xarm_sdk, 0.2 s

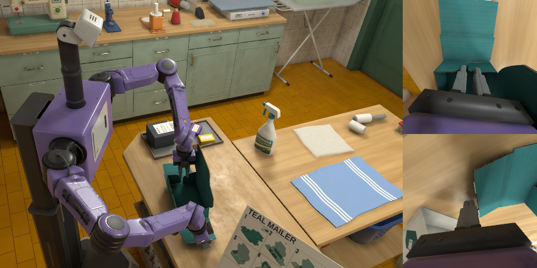R 566 -204 877, 33 13 -94, -32 95 2, 0. L 441 126 915, 5 1 -100, 98 20 5, 19. Base. Camera 495 -1105 2111, 0 79 -62, 99 7 9
right.set_servo_cartesian([566.2, -203.9, 877.4, 178.6, 20.5, -161.8])
right.set_gripper_position(0)
left.set_servo_cartesian([440.6, 126.1, 914.7, 177.2, -0.2, 101.4])
left.set_gripper_position(172)
base.move(0.0, 0.0, 0.0)

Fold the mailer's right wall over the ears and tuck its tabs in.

right.set_servo_cartesian([566.0, -192.5, 874.4, 173.7, 23.6, -163.7])
right.set_gripper_position(45)
left.set_servo_cartesian([442.8, 129.6, 902.6, 178.0, -0.2, 101.6])
left.set_gripper_position(199)
